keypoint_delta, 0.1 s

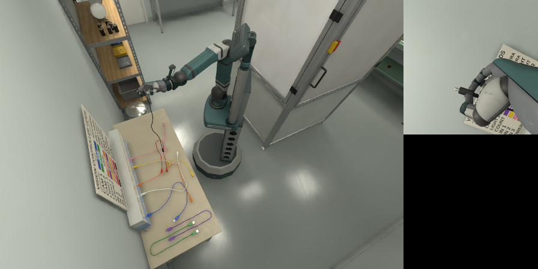R -257 604 597, -18 -28 -94, -98 15 14, 1, tips 19 36 106, 18 59 108, 7 45 63. Base. Camera 1283, 1 84 54, 100 -1 0

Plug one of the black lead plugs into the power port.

R486501508489501502498500502t500503499i500497499m500500500 B500500500
